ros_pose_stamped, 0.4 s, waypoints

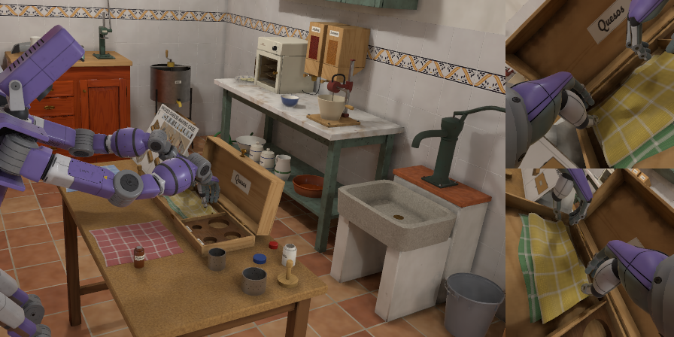R 714 -85 59, 10 0 -99, 70 71 7, 23, tips 15 28 125, 21 66 126, 4 65 125, -12 66 121. L 714 96 60, 11 1 -99, -98 19 -11, 23, tips 15 -28 124, 21 -66 126, 4 -66 125, -13 -66 122. Base. Camera -63 -1680 877, 48 80 -35, 87 -49 8
right_pose: {position: {x: 0.7142, y: -0.0849, z: 0.0595}, orientation: {x: 0.381, y: 0.923, z: 0.019, w: 0.048}}
right_gripper: {position: 0.0225}
right_thumb: {thumb_x: 0.0150, thumb_y: 0.0280, thumb_z: 0.1245}
right_index: {index_x: 0.0211, index_y: 0.0656, index_z: 0.1256}
right_middle: {middle_x: 0.0043, middle_y: 0.0655, middle_z: 0.1251}
right_ring: {ring_x: -0.0124, ring_y: 0.0665, ring_z: 0.1214}
left_pose: {position: {x: 0.7144, y: 0.0962, z: 0.0599}, orientation: {x: -0.636, y: 0.770, z: -0.032, w: 0.044}}
left_gripper: {position: 0.0234}
left_thumb: {thumb_x: 0.0151, thumb_y: -0.0276, thumb_z: 0.1244}
left_index: {index_x: 0.0206, index_y: -0.0660, index_z: 0.1256}
left_middle: {middle_x: 0.0039, middle_y: -0.0660, middle_z: 0.1251}
left_ring: {ring_x: -0.0128, ring_y: -0.0664, ring_z: 0.1217}
base: {forward: 0.0000, left: 0.0000, turn_left: 0.000}

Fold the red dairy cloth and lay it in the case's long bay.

right_pose: {position: {x: 0.6719, y: -0.0903, z: 0.1045}, orientation: {x: 0.575, y: 0.818, z: 0.009, w: 0.017}}
right_gripper: {position: 0.0231}
right_thumb: {thumb_x: 0.0151, thumb_y: 0.0275, thumb_z: 0.1248}
right_index: {index_x: 0.0211, index_y: 0.0658, index_z: 0.1256}
right_middle: {middle_x: 0.0043, middle_y: 0.0656, middle_z: 0.1251}
right_ring: {ring_x: -0.0125, ring_y: 0.0664, ring_z: 0.1215}
left_pose: {position: {x: 0.6720, y: 0.0921, z: 0.1050}, orientation: {x: -0.682, y: 0.731, z: -0.012, w: 0.016}}
left_gripper: {position: 0.0237}
left_thumb: {thumb_x: 0.0148, thumb_y: -0.0270, thumb_z: 0.1249}
left_middle: {middle_x: 0.0038, middle_y: -0.0659, middle_z: 0.1252}
left_ring: {ring_x: -0.0130, ring_y: -0.0663, ring_z: 0.1217}
base: {forward: 0.0000, left: -0.0002, turn_left: 0.000}
